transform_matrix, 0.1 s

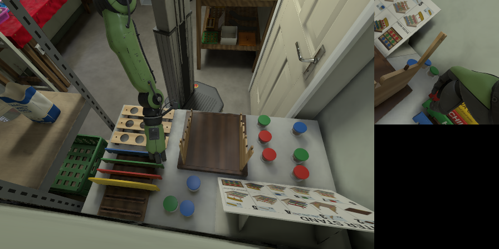R 271 -716 97, 1 -16 -99, 59 -80 14, 15, tips 15 32 125, 24 62 125, 6 61 125, -10 40 66. Base. Camera 516 -873 741, -30 43 -85, 87 49 -6
matrix: 0.809 0.587 0.009 0.271 0.581 -0.798 -0.162 -0.716 -0.088 0.136 -0.987 0.097; gripper: 0.015; thumb: 0.015 0.032 0.125; index: 0.024 0.062 0.125; middle: 0.006 0.061 0.125; ring: -0.010 0.040 0.066
base: 0.000 0.000 0.000

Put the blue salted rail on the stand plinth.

matrix: 0.821 0.569 0.051 0.250 0.571 -0.820 -0.046 -0.723 0.016 0.067 -0.998 0.087; ring: -0.010 0.041 0.066
